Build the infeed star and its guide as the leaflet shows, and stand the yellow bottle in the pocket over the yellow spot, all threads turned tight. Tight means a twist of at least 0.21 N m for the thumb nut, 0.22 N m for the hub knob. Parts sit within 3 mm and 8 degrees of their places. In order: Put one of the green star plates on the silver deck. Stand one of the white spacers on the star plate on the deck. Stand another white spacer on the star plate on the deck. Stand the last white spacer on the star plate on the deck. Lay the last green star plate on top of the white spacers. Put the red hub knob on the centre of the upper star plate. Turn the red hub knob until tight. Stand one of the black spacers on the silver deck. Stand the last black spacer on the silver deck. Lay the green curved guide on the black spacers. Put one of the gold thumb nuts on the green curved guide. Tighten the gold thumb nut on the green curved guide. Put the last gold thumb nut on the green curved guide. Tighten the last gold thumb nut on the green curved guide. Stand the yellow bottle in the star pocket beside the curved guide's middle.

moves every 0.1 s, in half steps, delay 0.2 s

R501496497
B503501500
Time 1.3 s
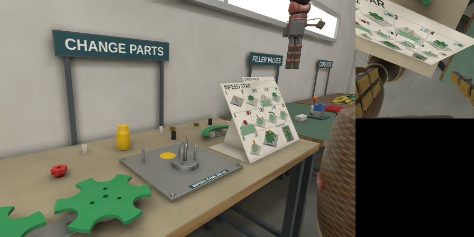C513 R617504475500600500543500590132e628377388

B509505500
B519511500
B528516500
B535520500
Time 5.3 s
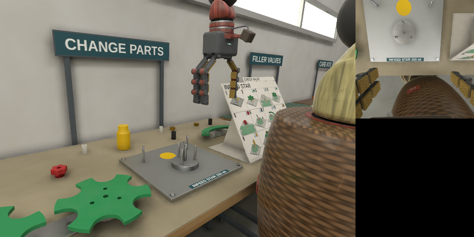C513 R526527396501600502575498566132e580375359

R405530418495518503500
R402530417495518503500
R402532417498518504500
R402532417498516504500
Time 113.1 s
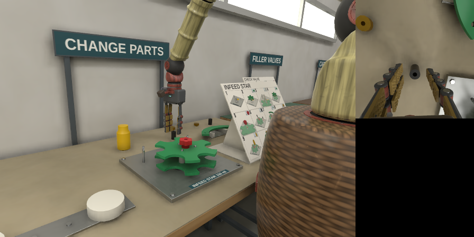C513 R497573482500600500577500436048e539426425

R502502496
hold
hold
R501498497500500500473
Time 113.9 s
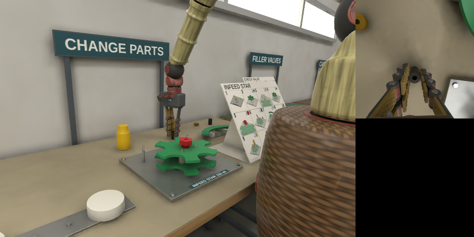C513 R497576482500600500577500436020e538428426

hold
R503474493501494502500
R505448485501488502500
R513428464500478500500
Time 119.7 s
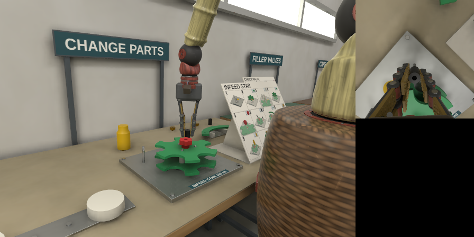C513 R511563444500600500600500491019e547404403

hold
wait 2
R502498499
hold
hold
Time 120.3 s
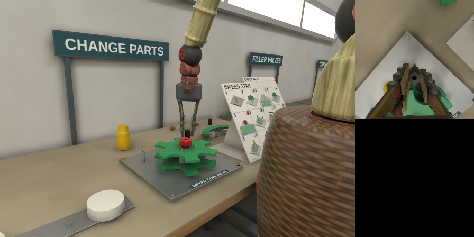C513 R511563444500600500600501491019e547404403

R500498500
hold
hold
R501498497
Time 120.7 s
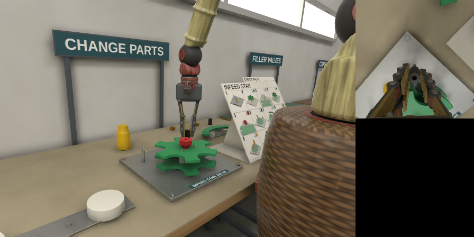C513 R511563444500600500600500491019e547404403

R501504497
R501508497
R502510499
R502508499
R502508499
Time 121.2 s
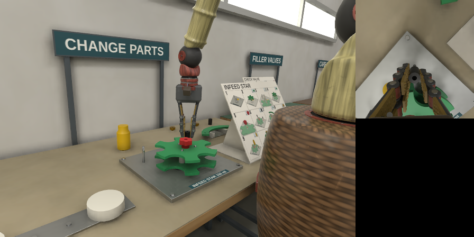C513 R511565444500600500600500491019e546405403

R501508497
R501510497
R501510497
R502508499
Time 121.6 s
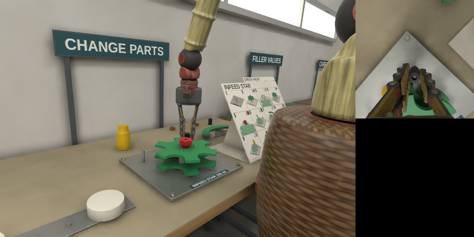C513 R510567444500600500600501491019e545407405

R502506499
R502508499
R501508497
R501508497
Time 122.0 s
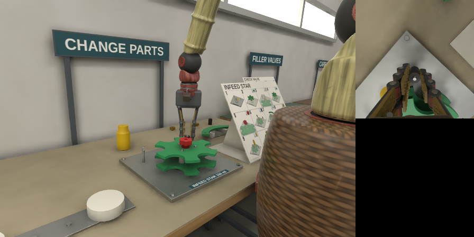C513 R511569444500600500600500491019e544408406

R501508497
R502508499
R502506499
R502504499
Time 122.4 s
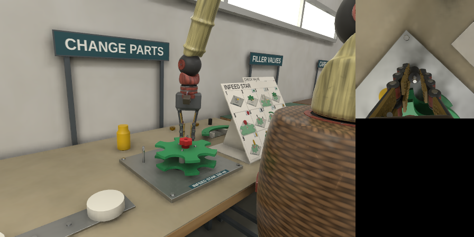C513 R510572444500600500600500491019e543410407

R501502497
R501502497
R501502497
hold
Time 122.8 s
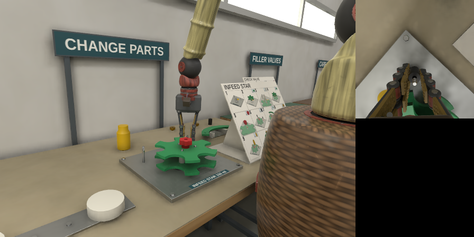C513 R511574444499600500600501491019e543411407

hold
R502498499
hold
hold
hold
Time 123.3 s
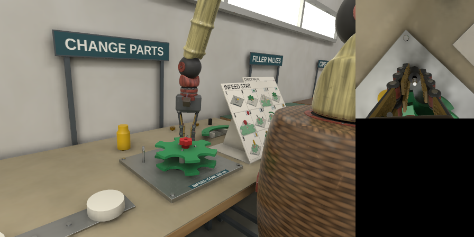C513 R511574444499600500600501491019e543411407

R502496499
hold
hold
hold
R502496499500500500515
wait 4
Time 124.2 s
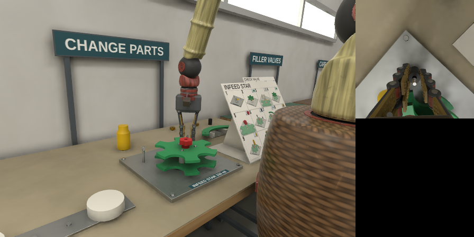C513 R511573444500600500600500491020e543411407

hold
hold
hold
R501472497
R502444499500500500514
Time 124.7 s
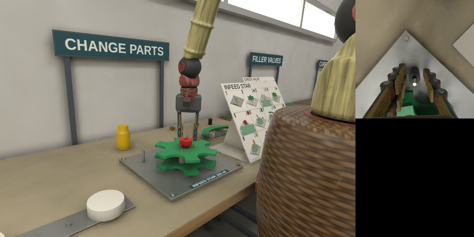C513 R511573444500600500600500491035e543411407

R508412516500494500500
R517404539500488500500
R529420574500486500500
R539452601500484500500
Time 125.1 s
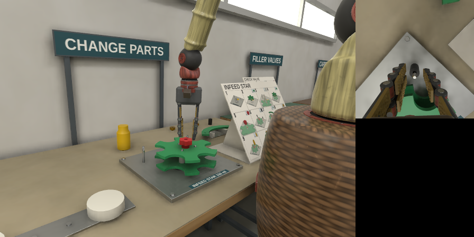C513 R511564445500600500600500492035e547405404

R543482619499482498500
R546498624499480498500
R546506624500478500500
R547508619502478499500
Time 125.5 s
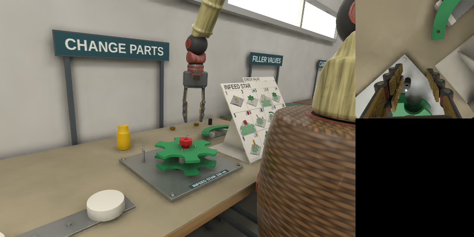C513 R518553464499600500600501504049e554402409

R546508617502478499500
R547510619502478499500
R547510622503478501500
R546510620504478500500
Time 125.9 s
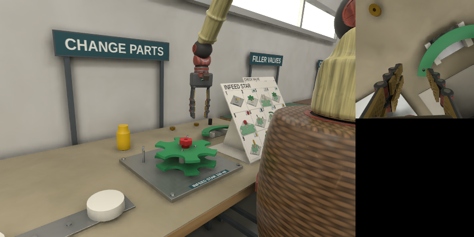C513 R527555489500600499598501519049e559410423

R544510621504478500500
R546510620502480499500
R546512620502480499500
R545514618503482501500
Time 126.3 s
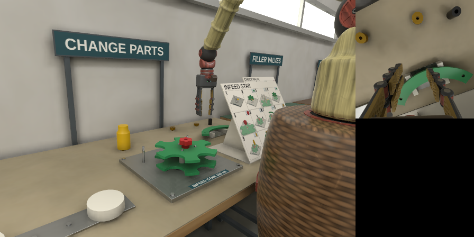C513 R537557515500600499594501534049e563422437

R541518609503484501500
R536522593504486500500
R525528564504490500500
R513530537503494501500
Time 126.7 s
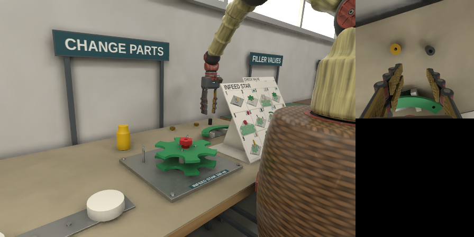C513 R546561539500600498589501546049e568440450

R504518514
R501504502
hold
R501496494502500499500
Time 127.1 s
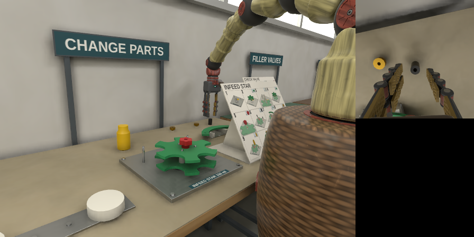C513 R549567549500600499586501551049e570453456

hold
hold
R501512497
R501526497
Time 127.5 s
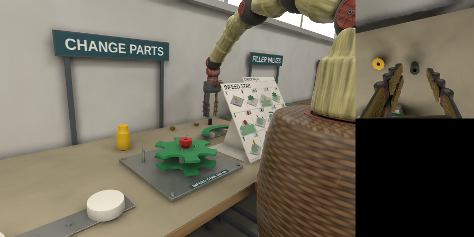C513 R549567549500600500586500551049e569452456

R501536497
R500532500501500502478
R501526497
R502516496
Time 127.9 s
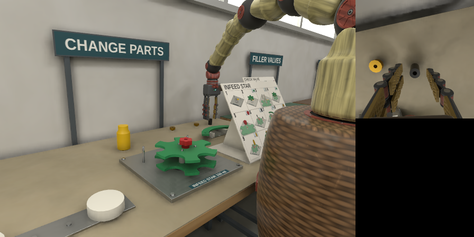C513 R549572549500600500586500551049e569456456

hold
R502498496
R501496497502500499476
hold
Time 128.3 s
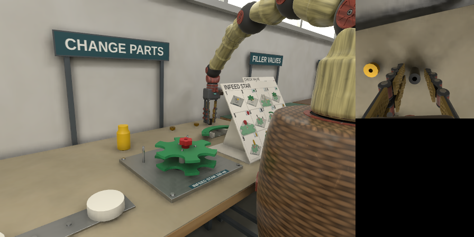C513 R549577550499600500586501551035e569459457

hold
hold
hold
hold
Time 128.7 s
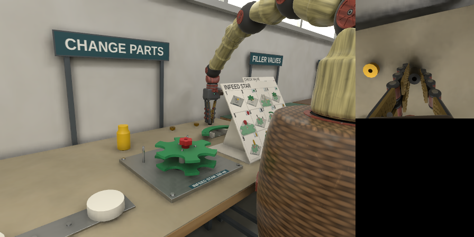C513 R549577550500600500586500551020e569459457

hold
R502494496
hold
R501494494
R501494494
hold
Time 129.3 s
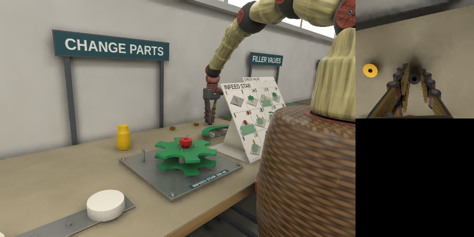C513 R550577550500600500586500551019e569459457

hold
R497470488500496500500
R490446476500494500500
R472432447500490500500
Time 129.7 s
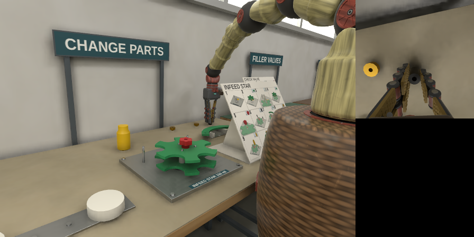C513 R550576549500600500586500551019e569458457

R456444414498486501500
R445458395500482500500
R440468391497480499500
R441480389497480499500
